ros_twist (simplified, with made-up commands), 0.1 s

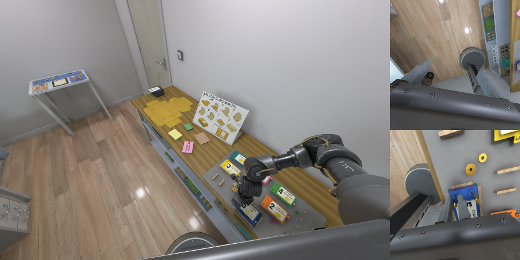R 309 -263 61, 0 0 -100, 55 -84 0, 15. L 349 468 570, 0 0 -100, 0 -100 0, 110. Base. Head -7 46. Camera 130 -10 819, 69 -9 -72, -12 -99 0

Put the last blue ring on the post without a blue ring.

right_twist: {linear: {x: 0.000, y: -0.001, z: -0.020}, angular: {x: 0.00, y: 0.00, z: 0.00}}
right_gripper: {position: 0.012}
left_twist: {linear: {x: 0.000, y: 0.000, z: 0.000}, angular: {x: 0.00, y: 0.00, z: 0.00}}
left_gripper: {position: 0.110}
cmd_vel: {linear: {x: 0.000, y: 0.000}, angular: {z: 0.00}}
head: {pan: 0.00, tilt: 0.00}
